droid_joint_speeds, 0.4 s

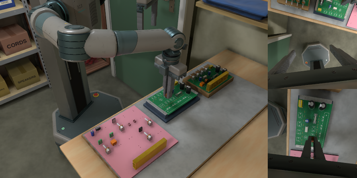R joints 103 34 -107 90 -79 80 -14, 666 -207 94, 0 0 -100, 92 -38 0, 9. L joints 110 17 -82 109 -68 96 -85, 472 -2 265, 0 0 -100, 0 -100 0, 128. Torso joints 597. Base. Camera 910 -940 753, -37 67 -64, 88 47 -2

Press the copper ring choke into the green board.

[-0.06, 0.00, -0.02, 0.01, -0.05, -0.05, 0.01, 1.00, 0.00, 0.00, 0.00, 0.00, 0.00, 0.00, 0.00, 0.00, 0.000, 0.000, 0.000, 0.000]
